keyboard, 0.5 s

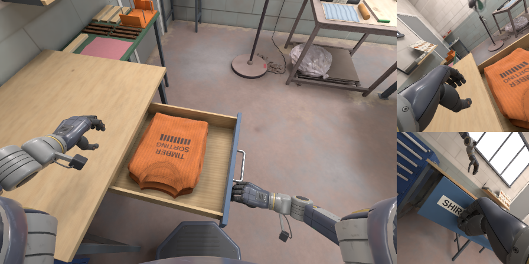R 133 743 167, -61 77 19, -73 -64 23, 0, tips 15 41 124, 22 50 125, 4 45 123, -12 51 122, -27 53 109. L -321 494 300, 4 95 31, -14 31 -94, 41, tips 15 -18 124, 21 -75 125, 4 -75 125, -13 -76 121, -28 -78 109. Base. Head 0 57. Camera 776, 0 84 54, 100 0 0

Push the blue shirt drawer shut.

R> a43 w11 thumb 1 -1 -1 L> d1
